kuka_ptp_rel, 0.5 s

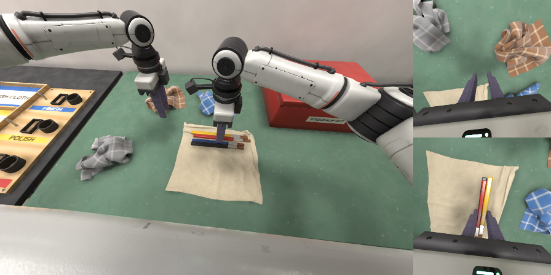R joints 80 13 -79 91 80 -99 167, 445 -9 865, 0 0 -100, 100 -1 0, 25. L joints 100 37 -104 85 100 -83 -45, 526 207 881, 0 -1 -100, 100 -2 0, 30. Torso joints 308. Base. Head 6 54. Camera 142 7 1267, 58 6 -81, 10 -99 0

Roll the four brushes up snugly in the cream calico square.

R: PTP_REL {A1 -2.09, A2 -1.03, A3 -1.44, A4 -1.26, A5 -2.23, A6 1.98, A7 -0.21}
R: GRIP(19.1)
